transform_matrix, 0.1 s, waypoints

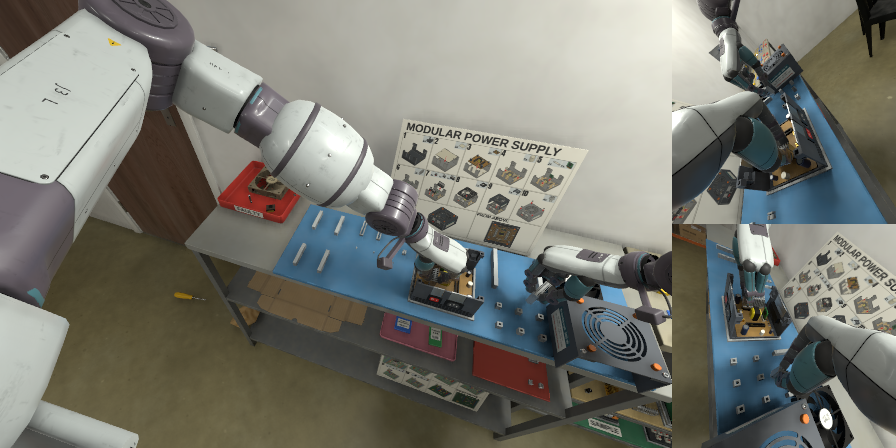R 555 -339 940, 0 1 -100, 70 71 0, 0, tips 23 45 153, 24 74 155, 9 56 78. L 552 -117 919, 16 -7 -98, -1 100 -7, 0, tips 22 -44 153, 24 -73 155, 9 -56 78. Base. Head 14 48. Camera 139 19 1519, 64 16 -75, 25 -97 0
right matrix: -0.714 0.700 -0.004 0.555 0.700 0.714 0.008 -0.339 0.009 0.003 -1.000 0.940; gripper: 0.000; thumb: 0.023 0.045 0.153; index: 0.024 0.074 0.155; middle: 0.009 0.056 0.078
left matrix: -0.987 -0.007 0.163 0.552 -0.018 0.998 -0.068 -0.117 -0.162 -0.070 -0.984 0.919; gripper: 0.000; thumb: 0.022 -0.044 0.153; index: 0.024 -0.073 0.155; middle: 0.009 -0.056 0.078
base: 0.000 0.000 0.000
head: 0.250 0.843

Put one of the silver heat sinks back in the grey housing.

right matrix: -0.725 0.689 -0.004 0.556 0.689 0.725 0.009 -0.339 0.009 0.004 -1.000 0.940; thumb: 0.023 0.053 0.151; index: 0.025 0.068 0.153
left matrix: -0.987 -0.007 0.163 0.552 -0.018 0.997 -0.070 -0.117 -0.162 -0.072 -0.984 0.919; thumb: 0.024 -0.059 0.149; index: 0.026 -0.058 0.150
